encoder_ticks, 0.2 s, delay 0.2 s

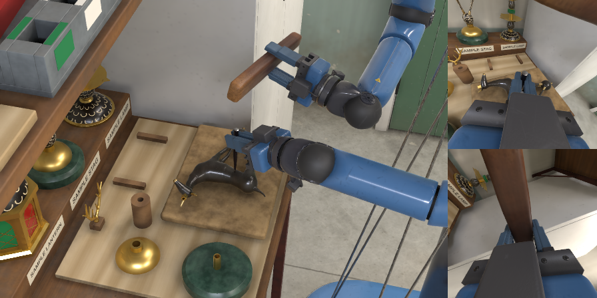R joints -47 -32 119 -101 -96 9, 328 -269 294, 65 -74 19, -21 7 97, 42. L joints -41 -5 97 41 -28 -44, 430 -175 171, 47 -82 -33, -86 -50 0, 9. Torso joints 831. Base. Camera 741 825 1118, -20 -70 -68, -96 27 1
1516,1680,3398,901,956,2152,42,1587,1987,3156,2514,1725,1549,9,831,0,0,2048

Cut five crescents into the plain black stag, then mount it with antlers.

1504,1683,3366,962,949,2150,32,1586,1990,3148,2515,1727,1546,0,830,0,0,2048
